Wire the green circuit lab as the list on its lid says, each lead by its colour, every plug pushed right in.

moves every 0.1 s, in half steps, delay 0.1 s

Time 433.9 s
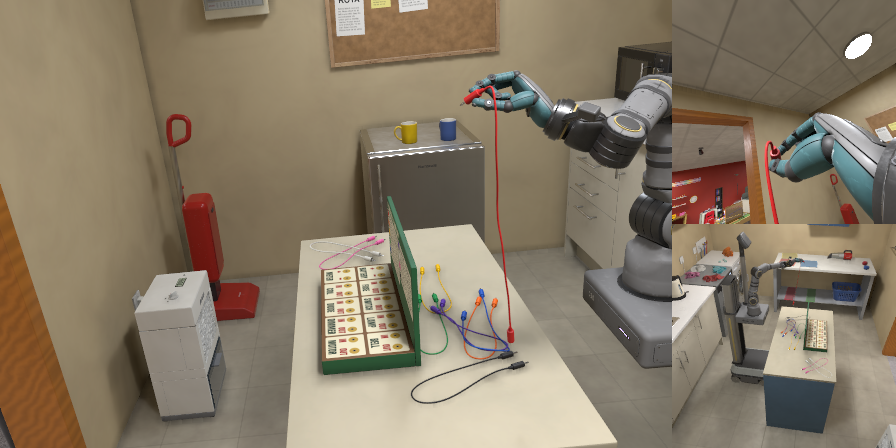C522 R555545472400503495495432573002t512529604i513550605m506538553e653562517

B495569501
B494572501
B494573500
B494572500
B495570500
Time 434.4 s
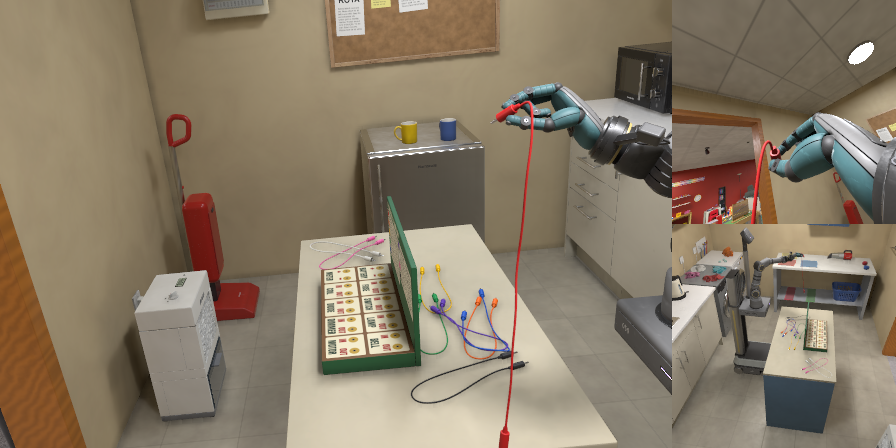C522 R559545436400503495495432573002t512529604i513550605m506538553e657562482

B495567500
B495561500
B496554500
B496547500
B497538500
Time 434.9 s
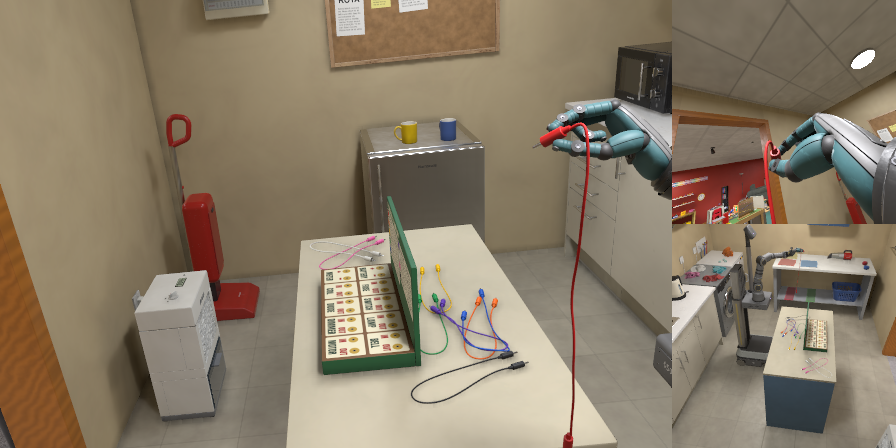C522 R562545403400502495495432573002t512529604i513550605m506538553e660562449

B498528500
B499518500
hold
B500505495
B500509484
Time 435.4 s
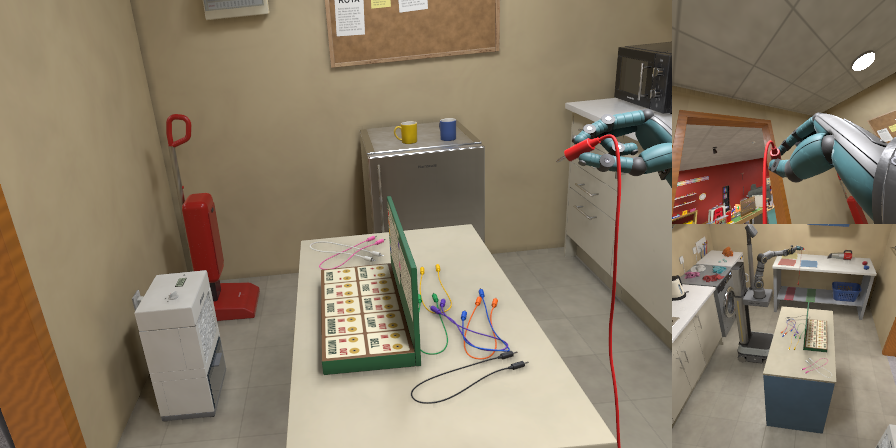C522 R563545390400503495495432573002t512529604i513550605m506538553e661562436

B500517471
B501524460
B501530449
B502535439
B502539431
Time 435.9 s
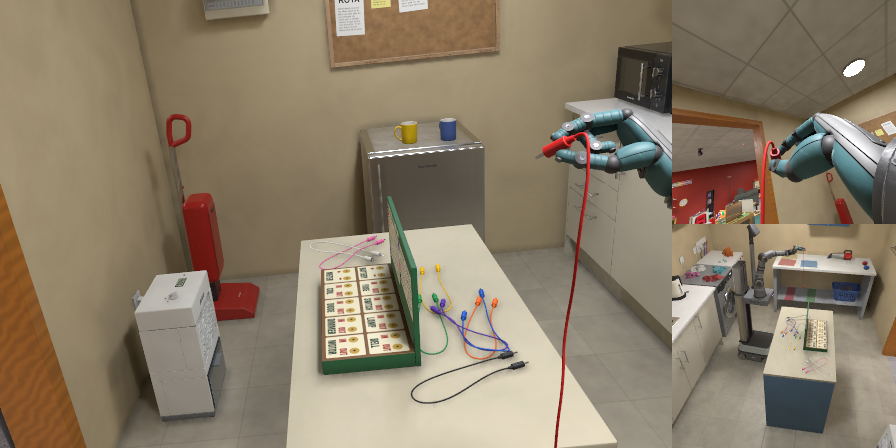C522 R559545394400502504501432573002t512529604i513550605m506538553e660562430

B503543425
B503546421
B504548418
B504549416
B504548417
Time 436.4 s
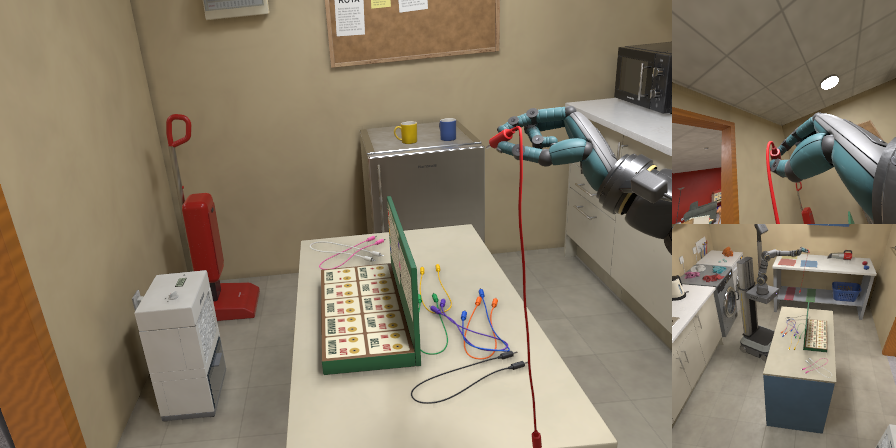C522 R547545409405502532522432570002t512529604i513550605m506538553e654562416

B503546420
B503543425
B503540432
B502535440
B501529449
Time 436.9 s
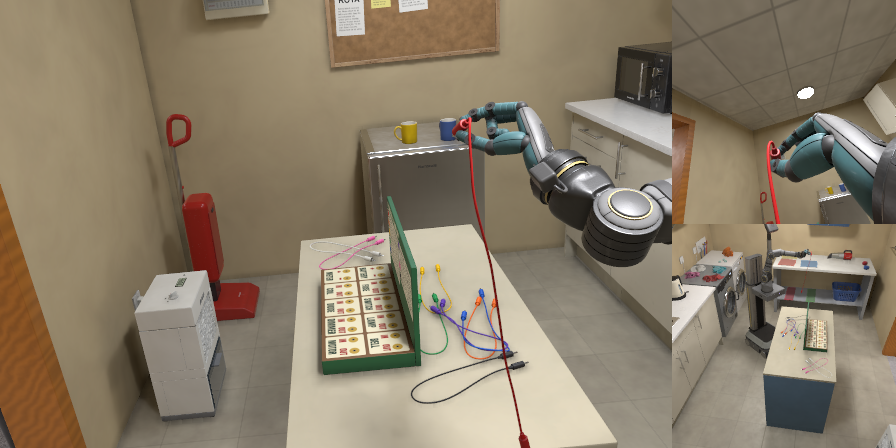C522 R540545424417502555539432562002t512529604i513550605m506538553e645562403

B501523459
B501517471
B500510484
hold
B500501498
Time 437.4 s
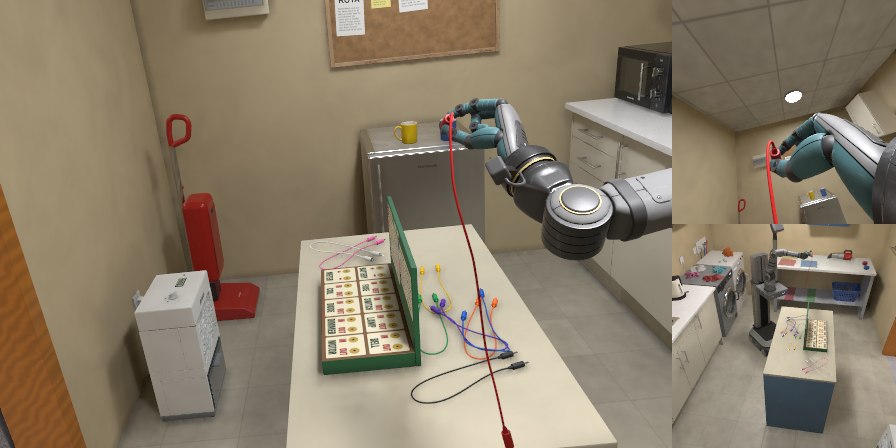C522 R537545434426503567548432555002t512529604i513550605m506538553e639562398

B500501498
B500502495
B500504494
B500505491
B500506490
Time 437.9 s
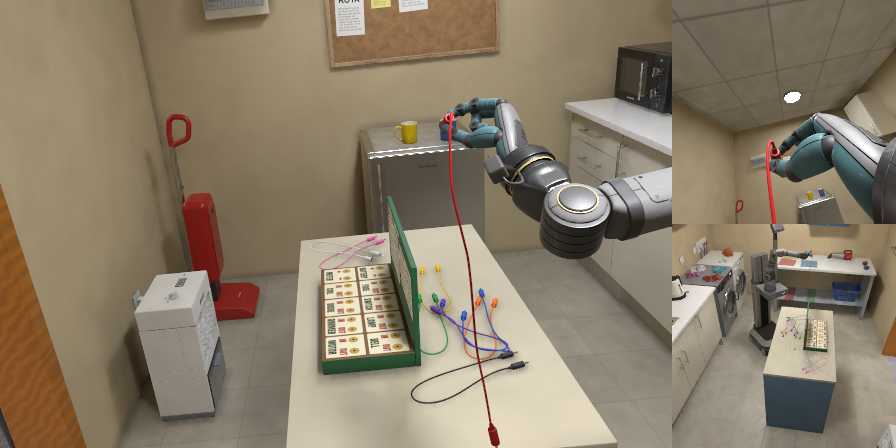C522 R538545435427503568549432555002t512529604i513550605m506538553e638562397

B500507488
B500508487
B500508486
B500509485
B500509484
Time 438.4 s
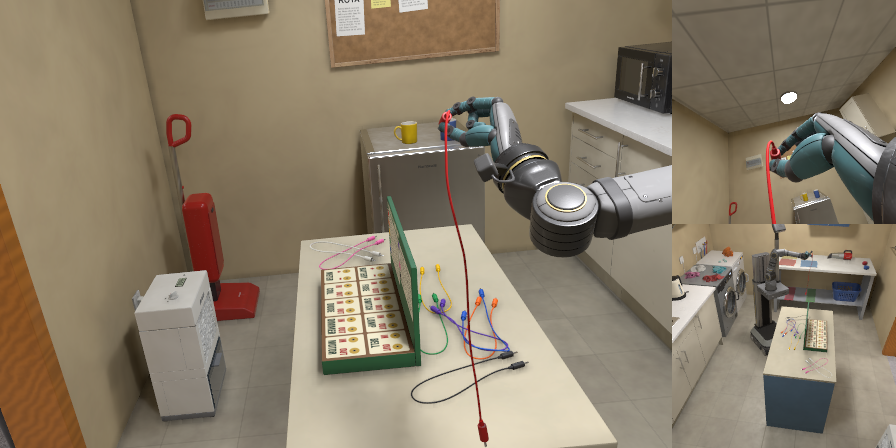C522 R537545438430503571551432552002t512529604i513550605m506538553e636562396

B500510483
B500510482
B501511482
B501511481
B500511481
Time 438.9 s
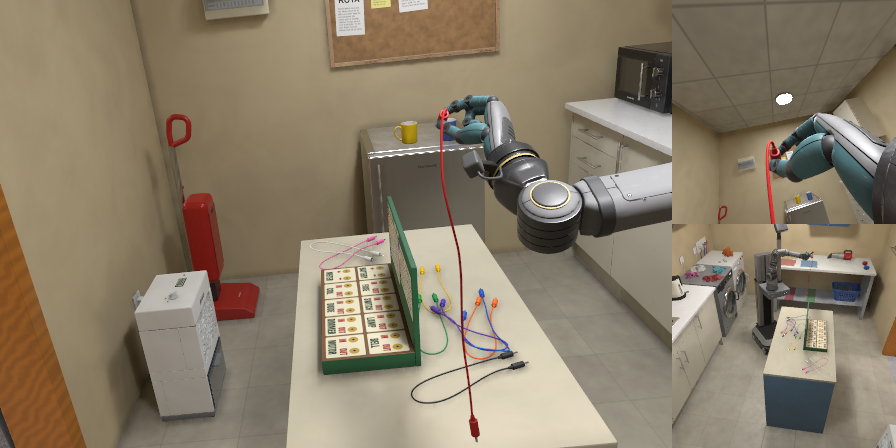C522 R537545442434502575554432549002t512529604i513550605m506538553e633562394

B500511481
B500511482
B500510482
B500510483
B500510483
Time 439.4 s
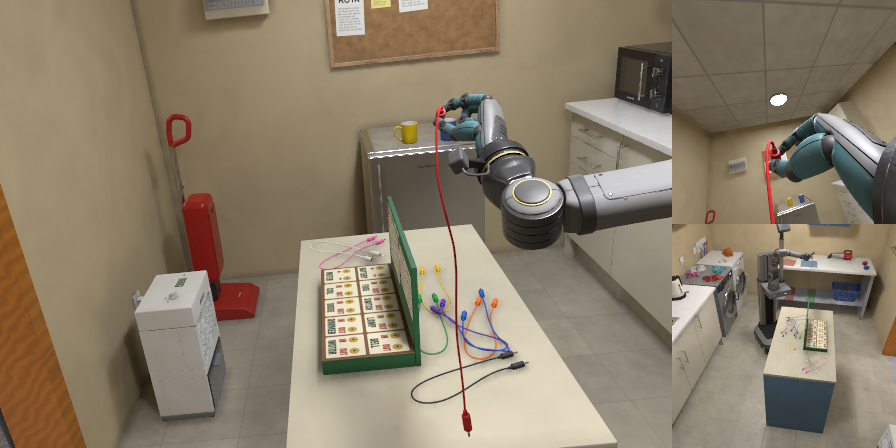C522 R537545446439503579557432546002t512529604i513550605m506538553e630562392

B500509484
B500508485
B500508487
B500507488
B500506490
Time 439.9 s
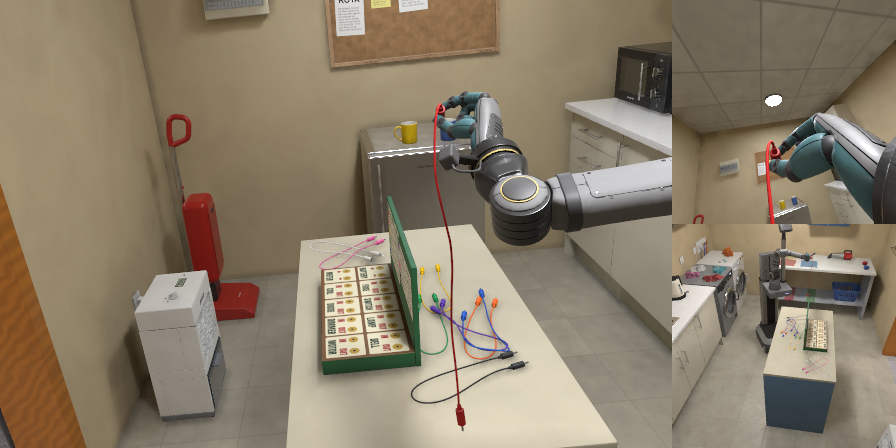C522 R537545450444503583560432542002t512529604i513550605m506538553e627562391

B500505491
B500504493
B500503494
B500502496
hold
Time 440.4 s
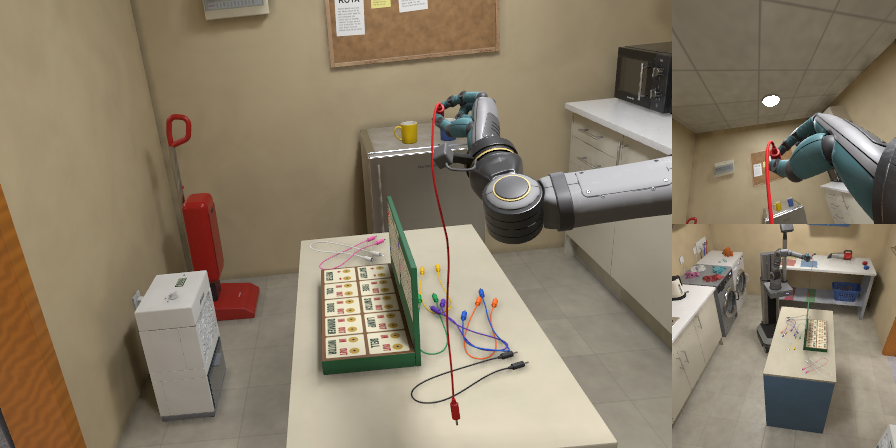C522 R538545452446503584561432541002t512529604i513550605m506538553e626562390

B500501499
hold
B500501499
B500501498
B500502497
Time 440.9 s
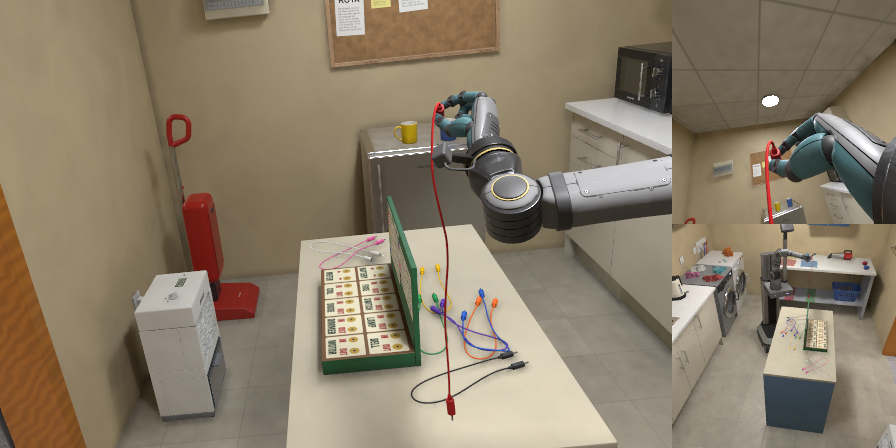C522 R538545452447503585561432540002t512529604i513550605m506538553e625562390

B500502497
B500502497
B500502496
B500503495
B500503494
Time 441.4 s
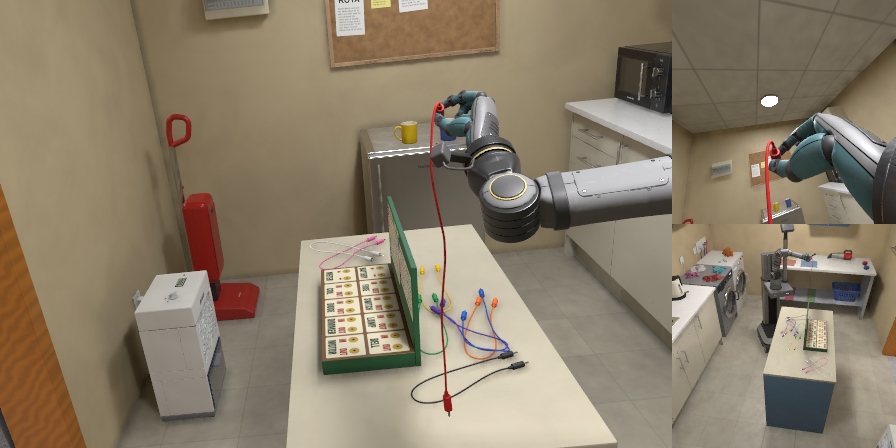C522 R538545453448502585561432540002t512529604i513550605m506538553e625562389

Rt503507498 B500504494
B500504494
B500504493
B500504492
B500504492
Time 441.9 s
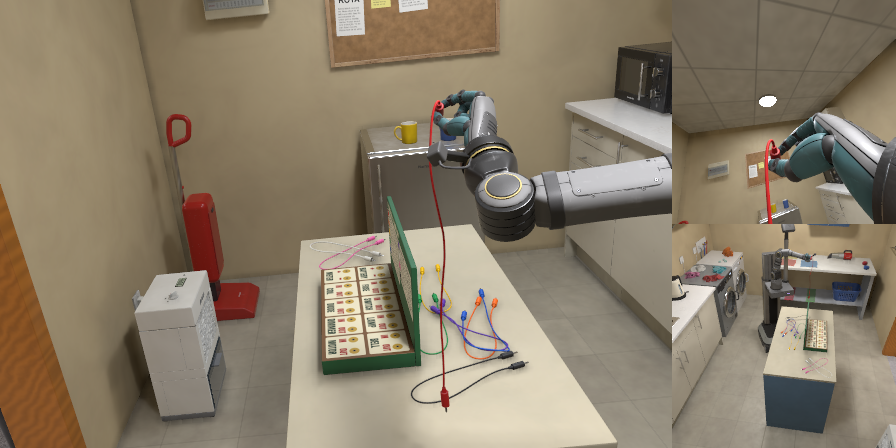C522 R538545454450503586562432538002t513529604i513550605m506538553e623562389

B500505492
B500505492
B500505491
B501505491
B501505491
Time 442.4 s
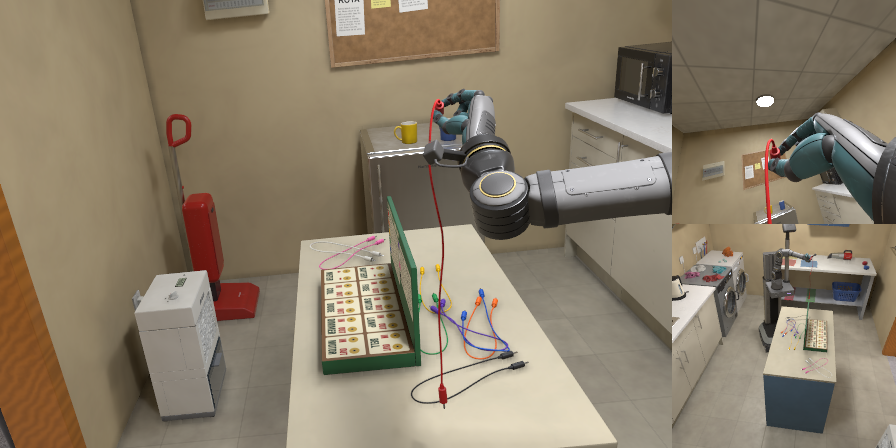C522 R538545456452503588563432536002t514529604i513550605m506538553e622562388

Rt500508498 B500506491
B499506490
B500506490
B500505491
B500505491
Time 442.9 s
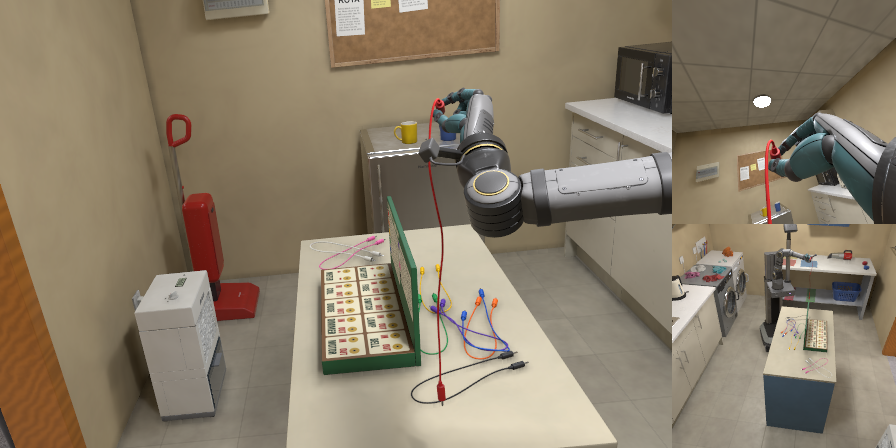C522 R539545458455502589565432534002t513529604i513550605m506538553e620562388

B500505490
B500506490
B500506491
B500505491
B500505491
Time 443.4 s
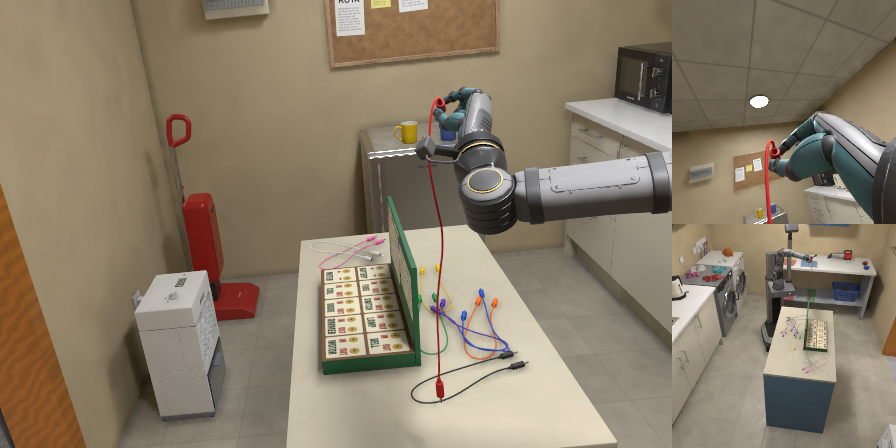C522 R539545461458503591566432532002t513529604i513550605m506538553e618562387

B500505492
B500505492
B500504492
B500504492
B500504493
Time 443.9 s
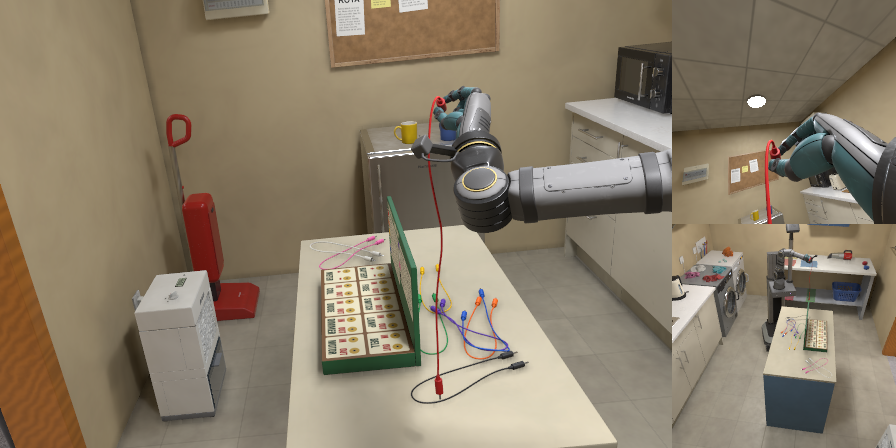C522 R540545462461503592567432530002t513529604i513550605m506538553e617562387

B500504494
B500504494
B500503494
B500503495
B500502496
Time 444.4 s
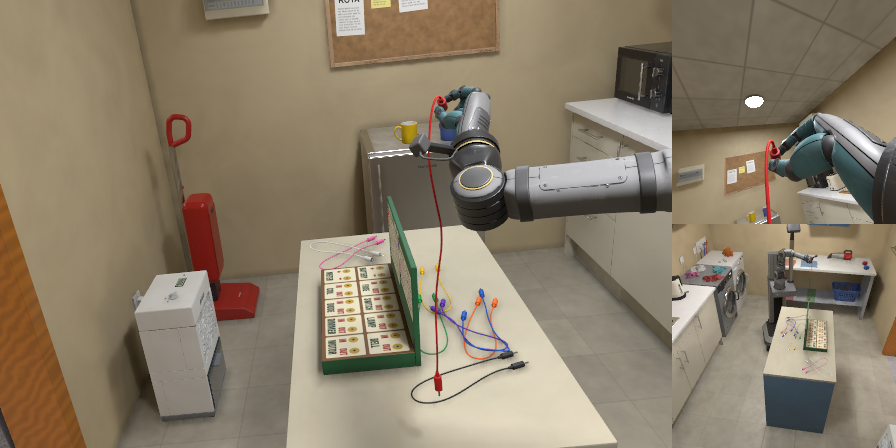C522 R540545464463503593567432528002t513529604i513550605m506538553e615562387

B500502496
B500502497
B500502497
hold
hold
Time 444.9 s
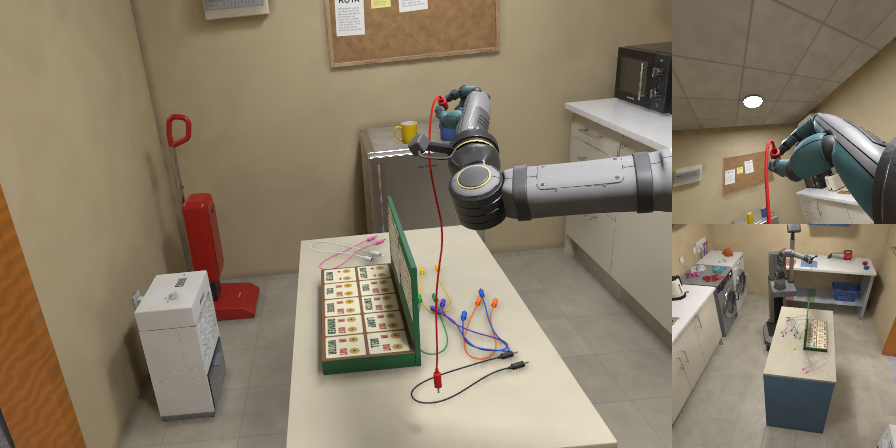C522 R541545465464503593568432528002t513529604i513550605m506538553e614562386

hold
B500504494
B501511481
B501522463
B502531447
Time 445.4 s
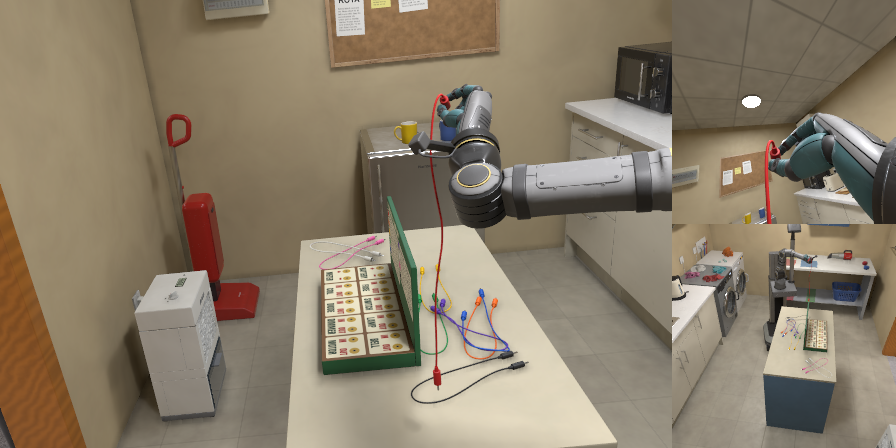C522 R542545466467502594568432526002t513529604i513550605m506538553e613562386

B502537437
B502539433
B502537436
B502531445
B501523461
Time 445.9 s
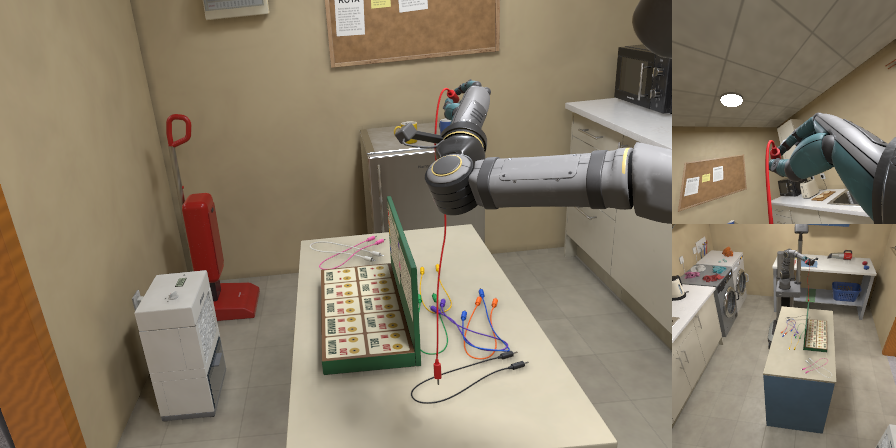C522 R547545479487502599572432511002t513529604i513550605m506538553e601562385

B500512479
B500506494
B500507500
B500516501
B500525501
